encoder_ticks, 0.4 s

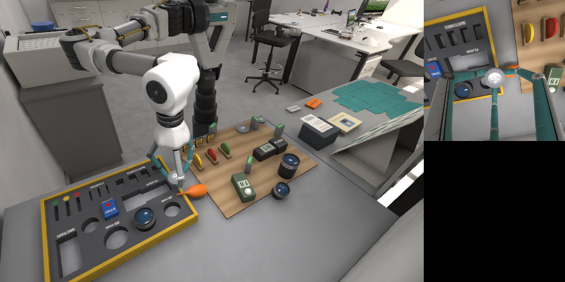R joints 84 66 -78 100 87 -95 -16, 571 -431 111, -2 0 -100, 65 76 -1, 47, tips 0 -29 199, 26 16 199, -26 16 199. Torso joints 317. Base. Camera 955 -567 598, -63 42 -65, 51 86 5
3004,2800,1164,3187,3040,969,1866,47,0,-29,199,26,16,199,-26,16,199,317,0,0,2048

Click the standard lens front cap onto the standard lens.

3017,2747,1158,2915,3010,979,1673,32,0,-11,194,1,0,191,-1,2,191,316,0,0,2048
